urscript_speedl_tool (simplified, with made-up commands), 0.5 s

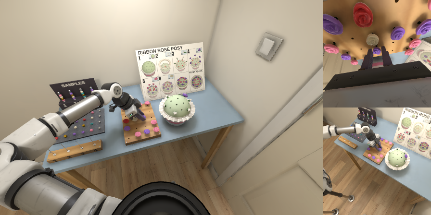R -101 551 460, 45 88 13, -29 0 96, 25. Base. Camera 1379, 0 72 69, 100 0 0

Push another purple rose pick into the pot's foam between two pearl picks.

speedl(in_tool([-0.009, 0.000, -0.017, 0.00, 0.00, 0.00]), a=5)
rq_move(210)
set_base([0.000, 0.000, 0.000])
